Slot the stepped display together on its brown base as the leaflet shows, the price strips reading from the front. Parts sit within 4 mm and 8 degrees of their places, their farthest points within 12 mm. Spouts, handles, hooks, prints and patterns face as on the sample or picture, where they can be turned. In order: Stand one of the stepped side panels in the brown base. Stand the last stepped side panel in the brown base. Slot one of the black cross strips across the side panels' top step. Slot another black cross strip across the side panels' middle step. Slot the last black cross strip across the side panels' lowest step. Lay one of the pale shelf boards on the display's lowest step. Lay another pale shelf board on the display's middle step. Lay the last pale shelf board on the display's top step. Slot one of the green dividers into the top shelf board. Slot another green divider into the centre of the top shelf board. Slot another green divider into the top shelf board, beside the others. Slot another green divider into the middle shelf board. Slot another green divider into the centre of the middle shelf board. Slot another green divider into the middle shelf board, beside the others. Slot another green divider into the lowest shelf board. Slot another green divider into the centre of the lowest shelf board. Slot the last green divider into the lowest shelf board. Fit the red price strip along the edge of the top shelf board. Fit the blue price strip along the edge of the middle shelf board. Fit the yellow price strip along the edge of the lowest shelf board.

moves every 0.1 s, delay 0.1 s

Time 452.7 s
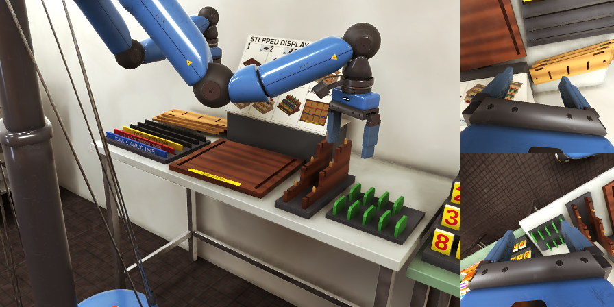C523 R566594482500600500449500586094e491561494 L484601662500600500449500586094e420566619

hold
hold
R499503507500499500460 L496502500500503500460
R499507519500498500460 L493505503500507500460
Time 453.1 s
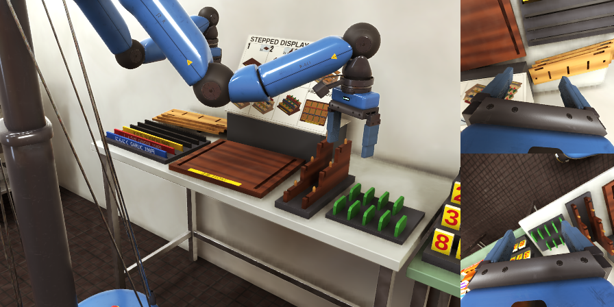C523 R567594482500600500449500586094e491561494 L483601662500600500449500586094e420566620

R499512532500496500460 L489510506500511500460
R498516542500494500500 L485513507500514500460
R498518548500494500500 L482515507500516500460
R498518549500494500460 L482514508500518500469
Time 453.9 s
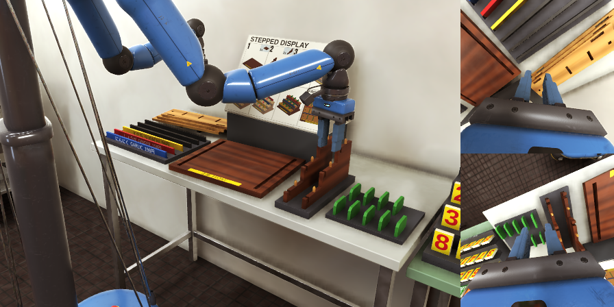C523 R564610522500600499434500575033e486564510 L469613668500600500496500600026e409571617

R499519549501493500500 L482516508500517500500
R499518549501493499500 L482515508500517500500
R499517546500494499500 L481515507500518500500
R499516542500495500500 L482514507500518500500
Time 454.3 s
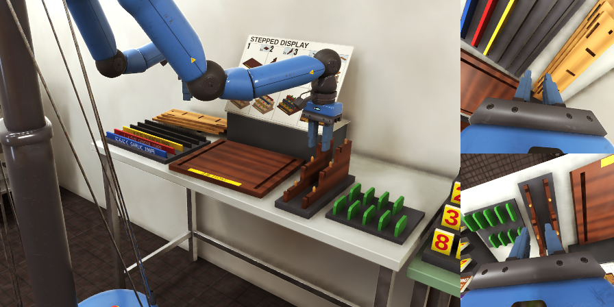C523 R562618543500600499427501568033e486563518 L460620671500600500524500597026e404573615

R499515534501496500500 L482515507500517500500
R499513526501497500500 L482515507501517500500
R499512515501498500500 L482514506501517500500
R500510506 L484512506500516500500
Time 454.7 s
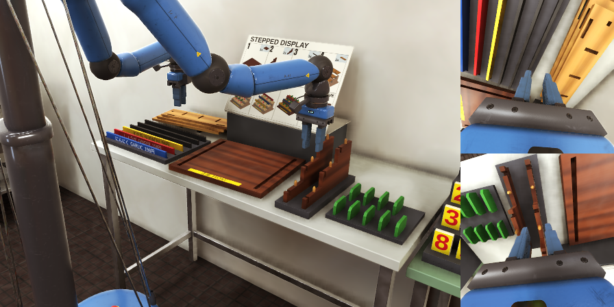C523 R561625555500600500424500564033e488560523 L452627674500600500548500588026e400574613

R500507502500499500500 L487510505500513500500
R500505500 L489509504500510500500
L492506503500507500500
L495504502501505500500
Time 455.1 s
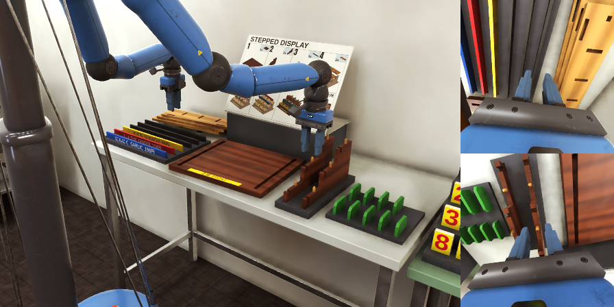C523 R561627556500600500423500564033e489560524 L448631675500600500561500579026e398575613

hold
hold
R500500500 L500499500500500500500
hold
R500501500
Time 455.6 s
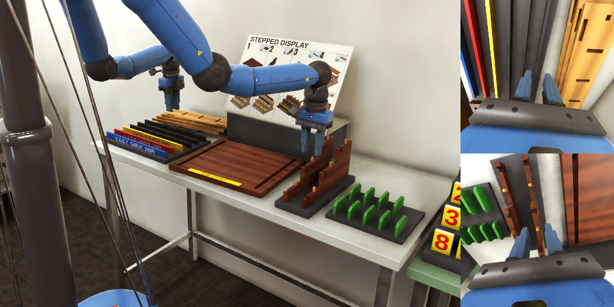C523 R561627556500600500423500564033e489560524 L447631676500600500564499577026e398575612

R500507500
R500515500
R500521500
R500523500500500499500
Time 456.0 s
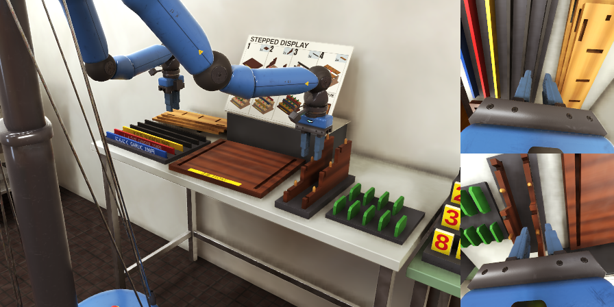C523 R561632556500600500423500564033e489559524 L447631676500600500564499577026e398575612

R500519500
R500513500
R500506500
hold
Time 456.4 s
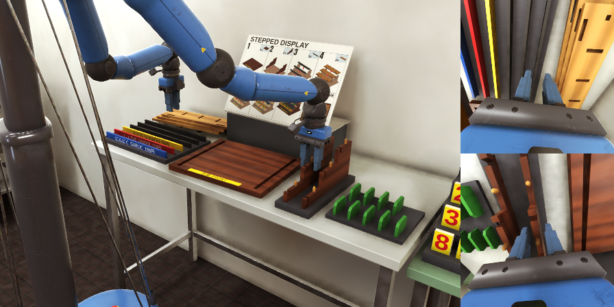C523 R562640556500600500423500564033e491558525 L447631676500600500564499577026e398575612

hold
R500499500500500500468
hold
hold
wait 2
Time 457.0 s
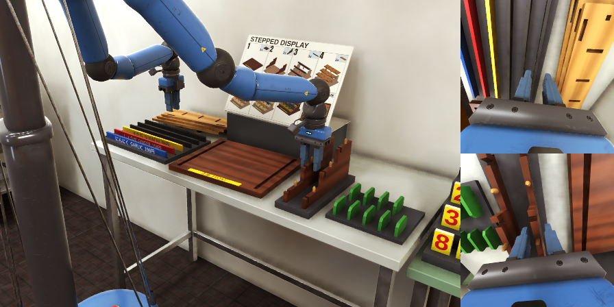C523 R562639556500600500423500564024e491558525 L447631676500600500564499577026e398575612

hold
hold
hold
R499498499
R500490500
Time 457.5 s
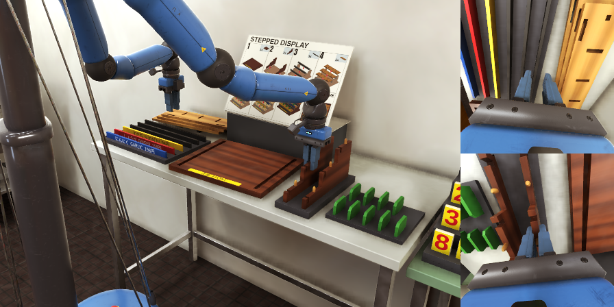C523 R562639556500600500423500564012e491558525 L447631676500600500564500577026e398575612

R500481501
R496475504
R489475508
R478484518
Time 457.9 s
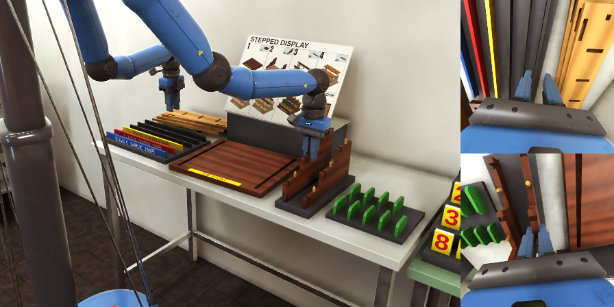C523 R560631557500600500423500564012e489560524 L447631676500600500564500577026e398575612

R468494527500499500500
R461499533
R459500535500499500500
R459501535
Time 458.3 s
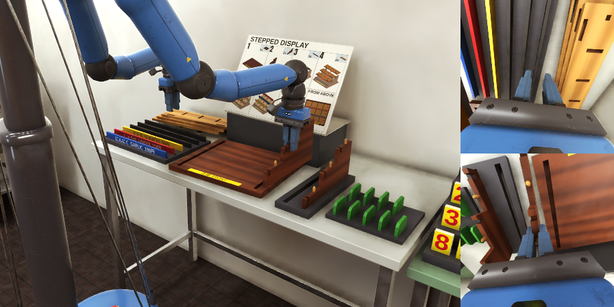C523 R545629569501600499422501563012e479565526 L447631676500600500564500577026e398575612

R459501535501498500500
R459500535
R458500535
R458500535500499501500
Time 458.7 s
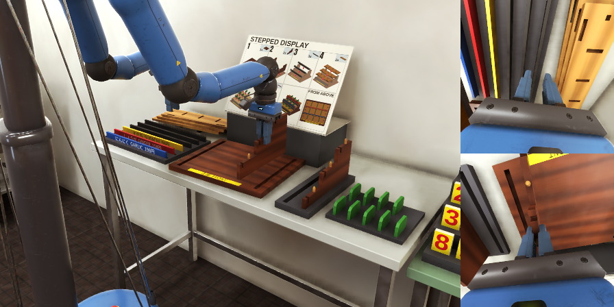C523 R526629584501600500421501561012e468569528 L447631676500600500564500577026e398575612

R459500535
R459500536501499500500
R459500536501498500500
R459500535
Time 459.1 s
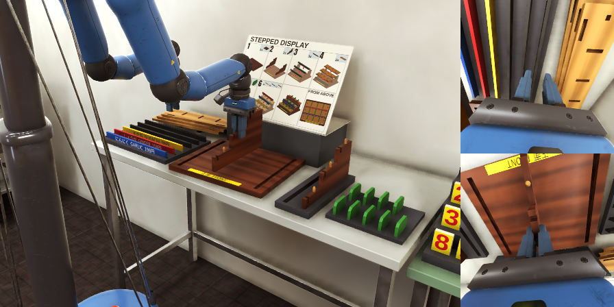C523 R505630601501600500420501560012e460569534 L447631676500600500564500577026e398575612

R459499535
R461499533500499500500
R464500530
R470500526501499500500
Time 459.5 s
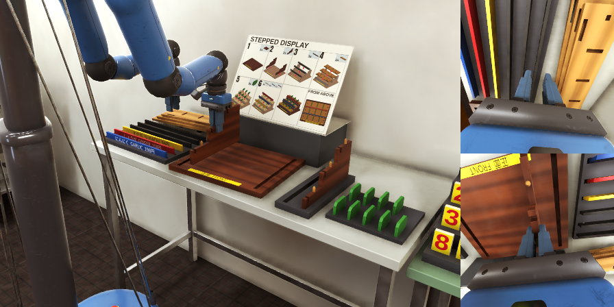C523 R489630613501600499419501559012e457568539 L447631676500600500564500577026e398575612

R476500521
R484503513
R492506507
R497507502
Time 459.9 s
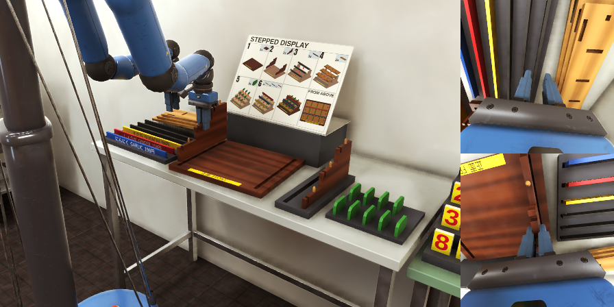C523 R479631621501600500419501558012e454566545 L447631676500600500564500577026e398575612

R499505500
hold
hold
hold
R500501500500499500500
